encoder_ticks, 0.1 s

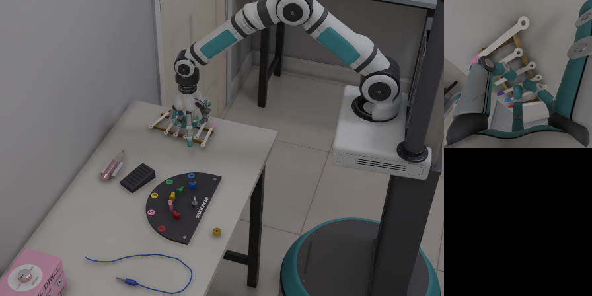R joints -3 44 88 0 48 3, 660 28 845, 0 0 -100, 100 -1 0, 18, tips 0 -17 133, 113 -37 129, 10 14 133, -10 14 133, -113 -37 129. Torso joints 648. Base. Camera 118 1764 2300, 18 -74 -65, -97 -24 0
2018,2550,3051,2047,2590,2085,18,0,-17,133,113,-37,129,10,14,133,-10,14,133,-113,-37,129,648,0,0,2048

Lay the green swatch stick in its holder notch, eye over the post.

2016,2576,3036,2047,2580,2087,18,0,-17,133,113,-37,129,10,14,133,-10,14,133,-113,-37,129,648,0,0,2048
